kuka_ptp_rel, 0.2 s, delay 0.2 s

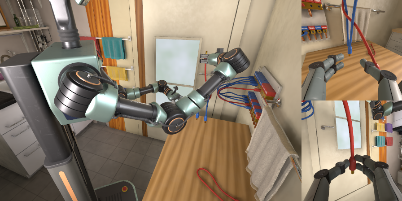R joints 55 -3 77 70 -88 -137, 661 6 1312, 22 95 -21, -97 23 0, 10, tips 0 -12 144, 12 14 146, -12 15 146. L joints 22 7 73 77 -74 9, 617 83 979, 34 -89 -30, -94 -35 -2, 38, tips 0 29 146, 12 -27 147, -12 -27 147. Torso joints 788. Base. Camera 137 -634 1523, 28 82 -51, 94 -33 -2

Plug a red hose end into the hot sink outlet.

R: PTP_REL {A1 0.56, A2 -0.11, A3 -1.17, A4 0.97, A5 -0.95, A6 -0.90}
R: GRIP(0.0)
L: PTP_REL {A1 1.87, A2 -0.48, A3 -2.70, A4 -0.21, A5 -1.29, A6 -1.13}
L: GRIP(38.3)
